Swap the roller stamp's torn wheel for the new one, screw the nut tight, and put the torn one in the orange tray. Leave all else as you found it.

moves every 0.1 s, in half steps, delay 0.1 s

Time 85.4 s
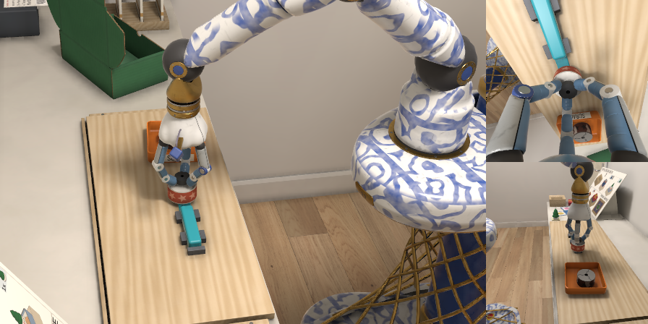C537 R480733555500600499432501573022t500482645i518511646m484509646e545623545

R500500500502620500500
R500500500500620500500
R500498500500620500500
R500498500500622500500
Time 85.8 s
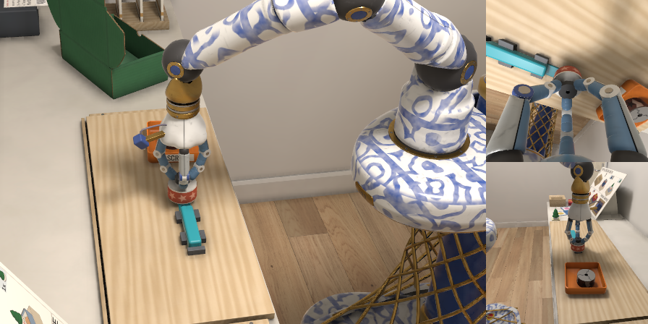C537 R480733555500600499511501599022t500482645i517511646m483509646e546627537

R498500500500622500500
R498500500502620500500e504530463
R500500500502612500500t500519490i474487483m526484483
R500498500500572500500t500507498i490495496m510494496
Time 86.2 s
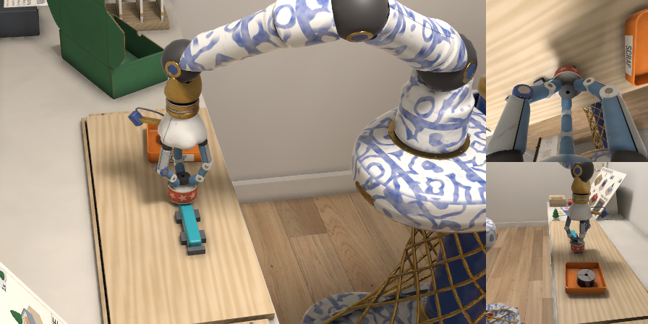C537 R480733555500600500582500557022t500482645i517511646m483509646e547633530

R500498500500518500500t500499500i501500500m500501500
R500498502500454500500t500499500m499500500
R498498502500404500500t500499499i501501499m499501499
R498498502500380500500t500498499i501501499m499501499e497476528
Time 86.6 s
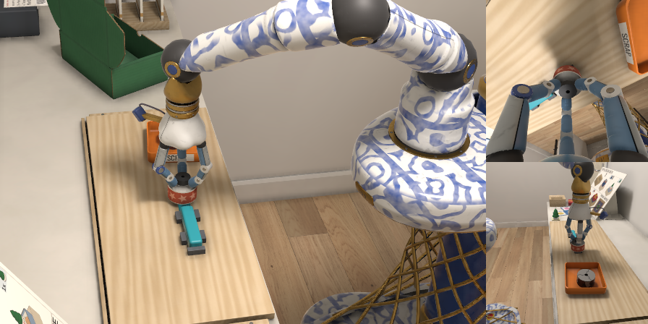C537 R480732555500600500559500581028t500479646i519512646m480510647e547631532

R500498502500374500500t500497499i503501500m498502499
R500498500500374500500t500497499i502501500
R500498502498374500500t500498500m497502500
R500500500498376500500t500498501i501500500
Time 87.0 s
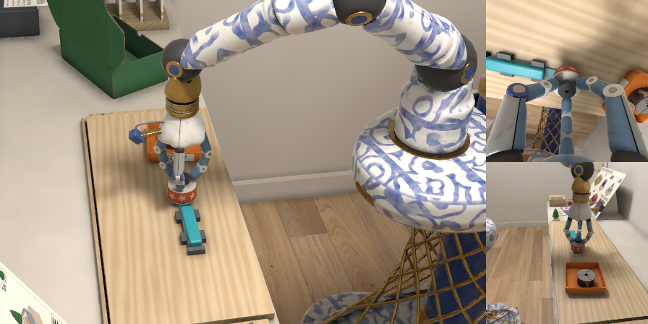C537 R480732555500600500484500599033t500476645i521513646m478512646e546626540

R500500500500376500500t500498502i502500501e495482533
R500498500500376500500t500498501
R500500500500376500500
R500500502500376500500t500499500m500501500
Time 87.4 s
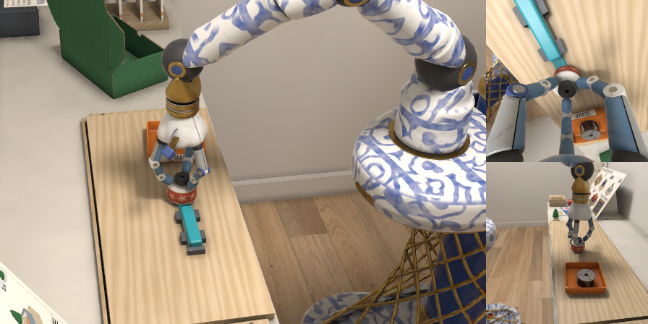C537 R480732555499600500413500550037t500474646i523513647m477513646e545622547

R500500500500376498500
R500498500500376498500
R500500500500376500500
R500500500498376500500e495492533
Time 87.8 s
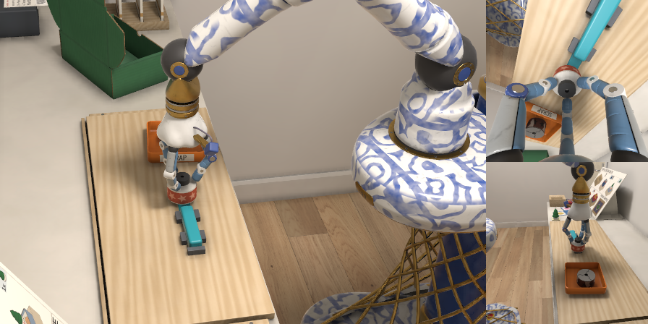C537 R480732555500600500407500463037t500473646i523513647m477514646e543619555

R500498500500374500500
R500500500500376500500
R500500500500376500500
R500500500500376500500
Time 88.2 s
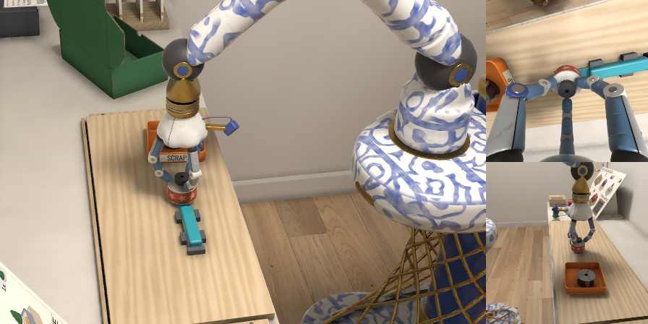C537 R480732555500600500482499402037t500473646i523513647m477514646e542618562

R500498500500376500500
R500500500500376500500
R500500502500376500500t500502500i498499500m502499500
R500500500500376500500t500504500i496498500m503498500
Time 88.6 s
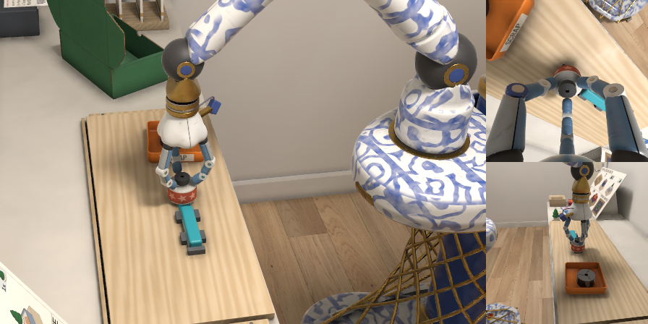C537 R480732555500600500556500417037t500474646i523513647m477514646e541618570

R500500500500384500500i496498500m503498500
R500500500500424500500t500504500i496498500m504498500
R500500500500470500500t500504500i496498500m504498500
R500500500500494500500t500504500i495497500m504498500e499500494
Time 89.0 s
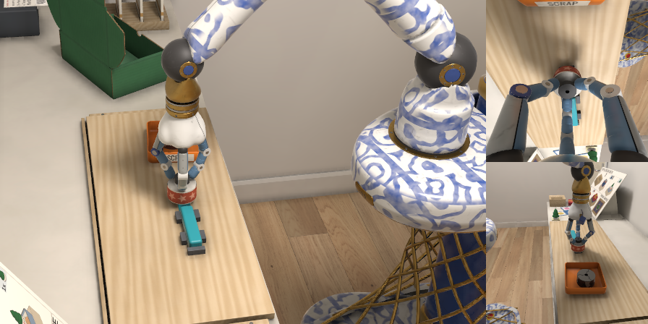C537 R480732555500600500592500461027t500479646i519511647m481511647e539618575

Rt500502500i500500499m499500500
Rt500509496i487492493m513492494
Rt500519490i474485483m525485484
Rt500526484i466480474m534481475
hold
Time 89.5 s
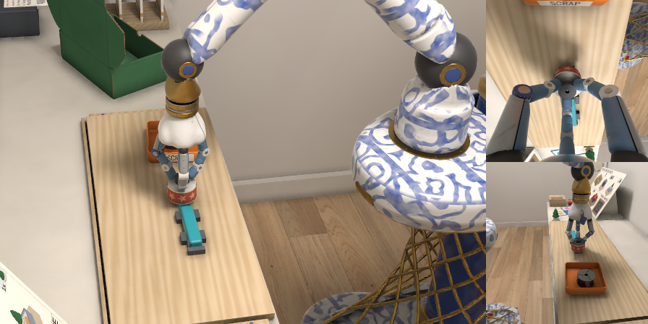C537 R480733555500600500592500461022t500481646i516510646m483510646e540618575

R500498500500504500500t500520489i473484482m527485482
R500498500500522500500t500517491i477486485m524487485
R500498500500546500500
R500500500500578500500i476486485
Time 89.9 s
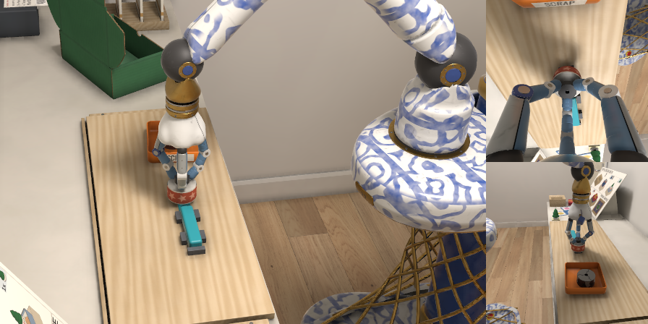C537 R480733555500600499581500441023t500481645i517509646m483511646e540618573

R500500500500604500500t500519490i474486483m525485483
R500500500500616500500t500521489i471484480m527483481
R500500500500618500500t500524487i468483477m530482478
R500500500500618500500t500525485i467482475m531481476
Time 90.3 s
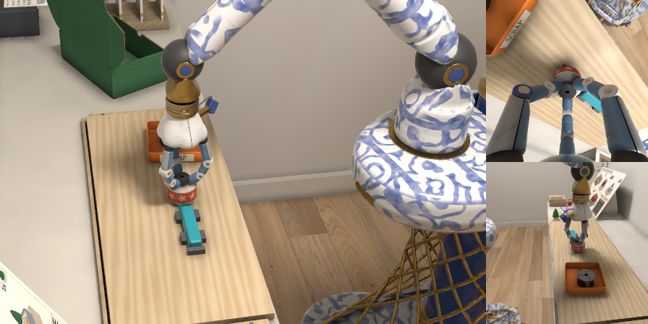C537 R480733555500600499522499402022t500481645i517509646m483510646e541618567

R500500500500618500500
R500500500500618500500
R500502500500618500500e506506457
R500502500500618500500
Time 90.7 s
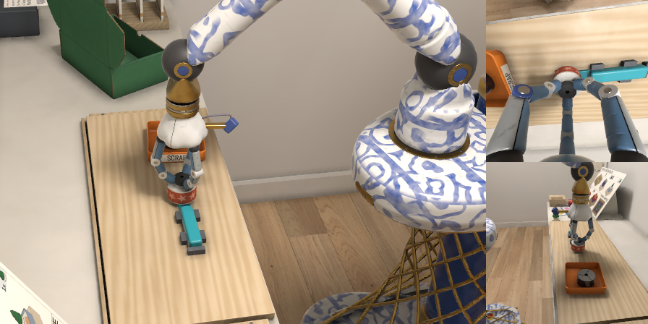C537 R480733555500600499441499419022t500482645i517509646m484510645e542618560

R500502500502618500500
R500502500502618500500
R500502500500618500500
R500502500500618500500
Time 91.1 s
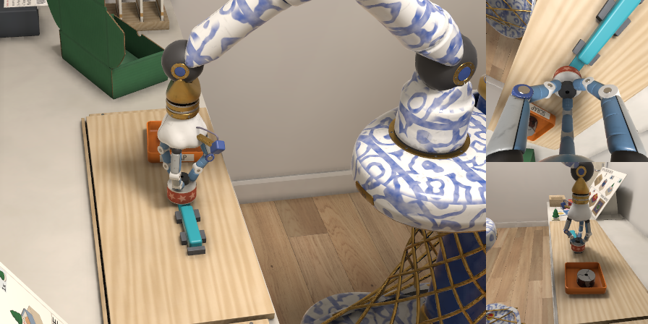C537 R480733555500600499400500501022t500482645i517509646m484510645e544620552

R500502500500618500500i466483475
R500504500500618500500
R500504500500616500500
R500504500500598500500e504520463
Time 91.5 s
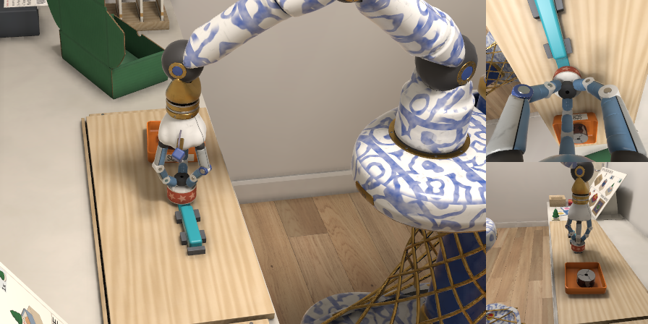C537 R480733555500600499433501575022t500482645i517510646m483510645e545623545

R500502502502578500500
R500502502502558500500
R500502502500546500500
R500502502500538500500i465484475m529479477
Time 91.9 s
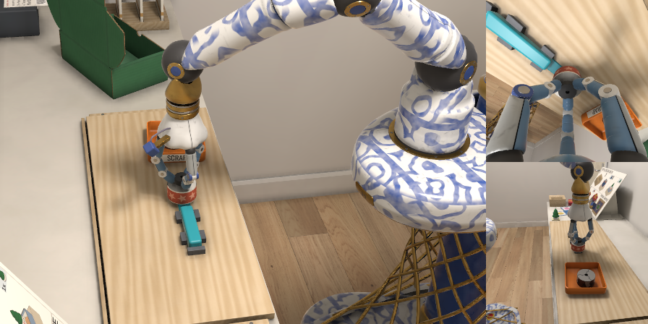C537 R480733555500600499469501595022t500482645i518508646m485512645e546625540

R500504500500536500500
R498504500500538500500i464486475
R500502502500536500500
R500502502500528498500
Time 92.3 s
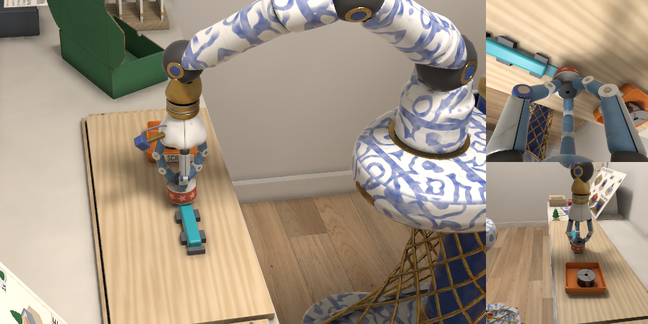C537 R480733555499600499491501600022t500482645i518508646m485512645e546626538

R500502502500518498500i463487475m527477478
R498502502500514500500
R500502502500514500500
R500502502500514500500
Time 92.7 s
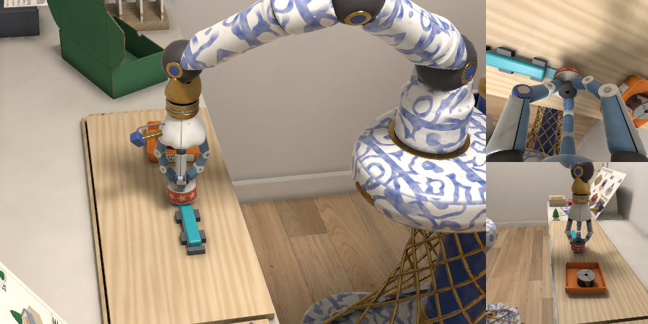C537 R480733555500600499502501600022t500482645i519507646m486512645e546627538

R500500500500498500500i462489475m526476478
hold
Rt501524486i461490474m525474478
hold
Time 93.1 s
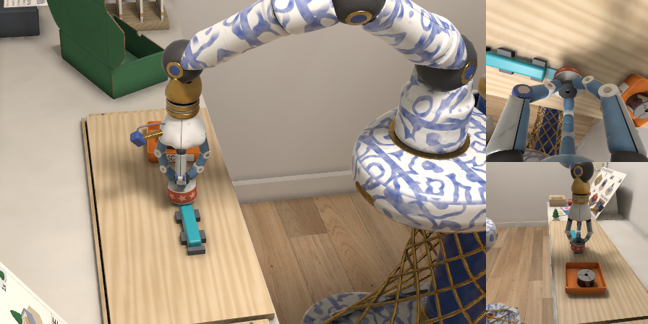C537 R480733555500600499500501600022t500482645i519508646m485512645e546627538

hold
R498502500500508500500
R498504500500514500500
hold
R500504502500506500500t501525486i461491474m524473478
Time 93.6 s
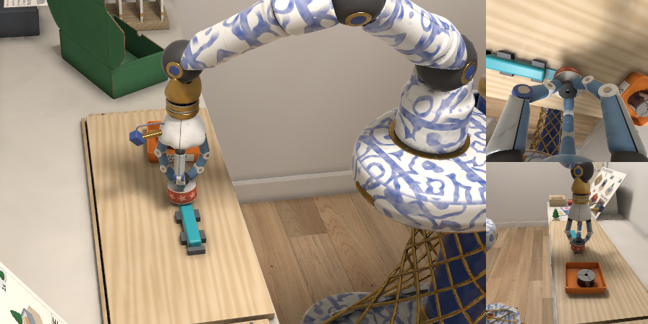C537 R480733555500600499505501600022t500482645i519507646m486512645e546627537

hold
hold
R500500500500500500500t501525486i460492473m523472478
Rt501525486
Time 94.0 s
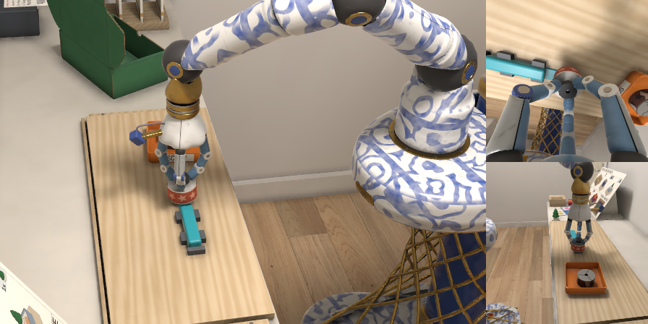C537 R480733555500600499505501600022t500482645i519508646m486512645e546627537

Rt501525486
Rt501525486i460492473m523472478
R500500500500500500500t501525486
Rt501525486i459493473m523471478
Rt501525486
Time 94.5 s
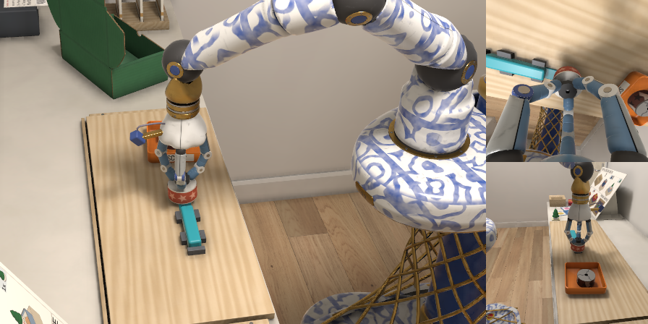C537 R480733555500600499503501600022t500482645i518508646m485512645e546627538

Rt501525486
Rt501523486i461491473m524473477
R498502500500500500500t501512495i479494490m514488492
R498504500500490500500t500499500i499500500m500500501
R498504500500480500500i501501500m499500500
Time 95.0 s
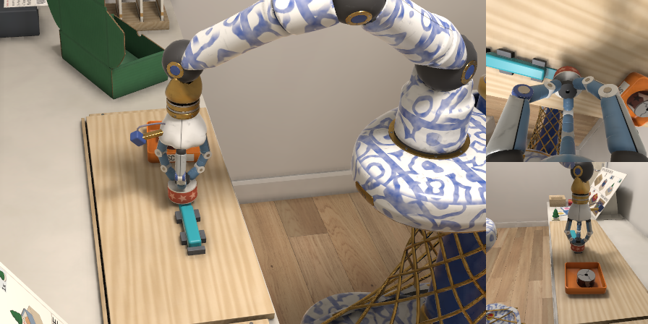C537 R480733555500600499499501600024t500481646i519508647m485513646e546627538

R498502500500474500500t500499500i501501500m499500500
R498500500500476500500t500498500i501501500m499500500
R500498500500484500500t500497500i502502500m498501500
R500488500500492500500t500489500i508506500m491504500
